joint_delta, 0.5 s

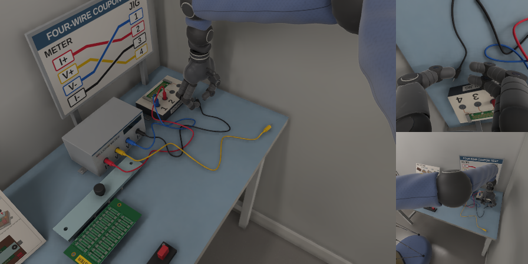R joints 91 50 -112 65 -71 8 17, 866 -609 34, 0 -1 -100, 2 100 -1, 26, tips 0 -25 159, 15 23 160, -15 23 160. Torso joints 734. Base. Camera 230 -89 759, 53 -43 -73, -63 -78 0

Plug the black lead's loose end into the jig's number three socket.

R478492499477518504479499t500500500i500500500m500500500 B500500500
